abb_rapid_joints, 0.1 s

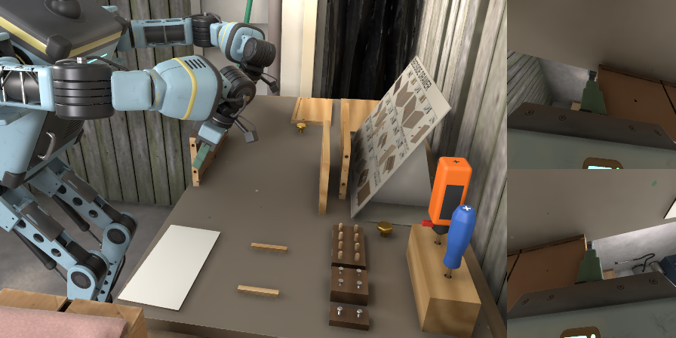R joints 129 27 -105 79 118 -99 -130, 508 -168 96, -44 -2 -90, 1 -100 2, 0. L joints 123 27 -95 79 112 -104 -126, 507 159 99, -44 2 -90, 1 -100 -3, 0. Torso joints 342. Base. Camera 803 -1036 551, -16 87 -46, 98 18 0
T_ROB_R: MoveAbsJ [129.1,27.1,-104.5,78.6,118.2,-98.7,-130.4], vmax, fine, tool0;
T_ROB_R: g_MoveTo 0.0;
T_ROB_L: MoveAbsJ [123.5,27.1,-94.5,78.8,112.3,-103.8,-125.8], vmax, fine, tool0;
T_ROB_L: g_MoveTo 0.0;
Set_torso [342.1];
Set_base [0.0,0.0,0.0];

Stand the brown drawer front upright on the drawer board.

T_ROB_R: MoveAbsJ [128.8,26.7,-104.6,78.5,118.0,-98.0,-130.3], vmax, fine, tool0;
T_ROB_R: g_MoveTo 0.2;
T_ROB_L: MoveAbsJ [123.1,27.1,-94.5,79.2,112.2,-102.8,-125.4], vmax, fine, tool0;
T_ROB_L: g_MoveTo 0.1;
